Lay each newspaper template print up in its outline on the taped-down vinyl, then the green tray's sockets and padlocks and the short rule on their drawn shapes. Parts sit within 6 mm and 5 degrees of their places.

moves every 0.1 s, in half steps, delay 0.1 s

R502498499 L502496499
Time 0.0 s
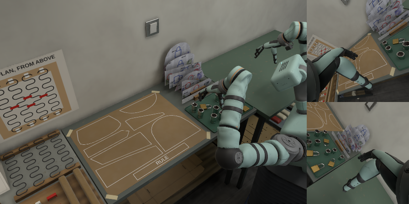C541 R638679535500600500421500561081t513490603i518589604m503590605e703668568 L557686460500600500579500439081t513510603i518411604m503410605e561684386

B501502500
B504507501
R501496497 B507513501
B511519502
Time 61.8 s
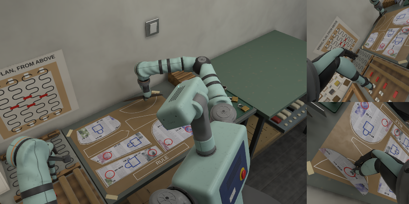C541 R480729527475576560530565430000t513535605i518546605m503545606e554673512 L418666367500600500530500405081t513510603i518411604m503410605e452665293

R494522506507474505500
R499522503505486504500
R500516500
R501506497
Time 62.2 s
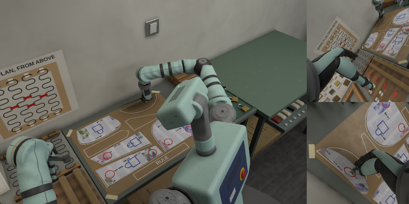C541 R478734528458571557542571443000t513535605i518546605m503545606e555675512 L418666367500600500530500405081t513510603i518411604m503410605e452665293

hold
hold
hold
R503498501
R503498501500498500500
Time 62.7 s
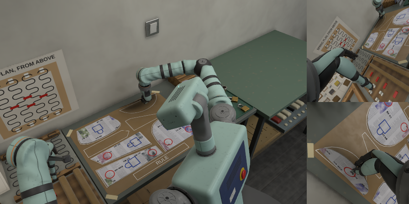C541 R478735528458571557542571443000t513535605i518546605m503545606e555676512 L418666367500600500530500405081t513510603i518411604m503410605e452665293

R503504501502494496500
R504512500505492493500
R510520494499492489500
R514526488488494486500
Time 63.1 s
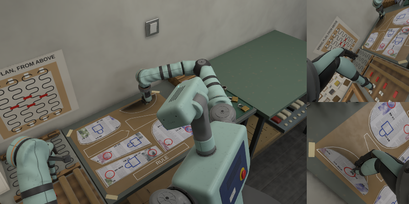C541 R479738528459573555549569446000t513535605i518546605m503545606e554677513 L418666367500600500530500405081t513510603i518411604m503410605e452665293

R513528486486498487500
R510526490487500489500
R508518493489500493500t500511496i498491497m501494497
R504510495493500495500
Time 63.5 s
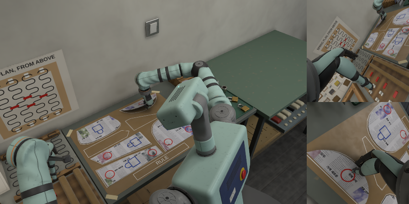C541 R480744526464580548554560441000t513535605i519547605m503546606e552679512 L418666367500600500530500405081t513510603i518411604m503410605e452665293

hold
hold
hold
Rt500506498i500495498m500497498
Rt501500500i501500500m499500500
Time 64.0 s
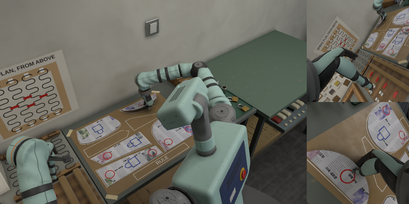C541 R481745525465582546555558439000t512535605i517548606m503546606e551680512 L418666367500600500530500405081t513510603i518411604m503410605e452665293

Rt500499500i500501500m500501500
Rt500498500i500501500m500501500
R503498501t500498500i499501500m501502500
Rt500497500i499502500m500503500
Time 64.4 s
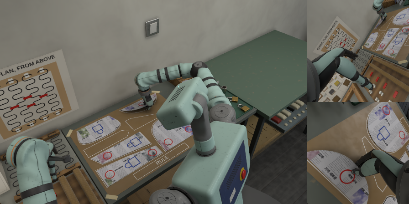C541 R481745525466582546555557439004t512533605i517551606m503548607e551680512 L418666367500600500530500405081t513510603i518411604m503410605e452665293

Rt500491500i500506499m501507499
Rm500505499
Rt500495499i501503499m500503499
Ri501500500
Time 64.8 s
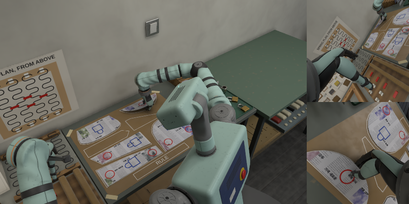C541 R481745525466582546555557439017t512525605i517556605m503554606e551680512 L418666367500600500530500405081t513510603i518411604m503410605e452665293

Ri501497500m500499500
Rt500501500
Rm500499500
hold
hold
